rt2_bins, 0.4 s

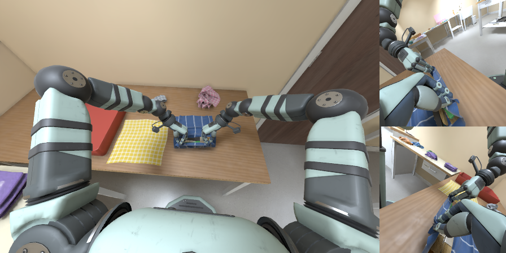R 429 -57 77, -37 -1 -93, -10 99 3, 0, tips 12 33 105, 16 42 105, 5 40 106, -9 36 47. L 415 76 77, -38 0 -93, -7 100 3, 0, tips 11 -32 105, 21 -38 104, 5 -41 106, -8 -36 47. Base. Head 5 55. Camera 127 6 640, 57 5 -82, 9 -100 0

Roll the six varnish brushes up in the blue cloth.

0 147 127 125 128 154 128 255 128 128 128 128 128 128 128 128 128 128 128 128 148 129 125 127 153 128 255 128 128 128 128 128 128 128 128 128 128 128 128 128 128 128 128 128
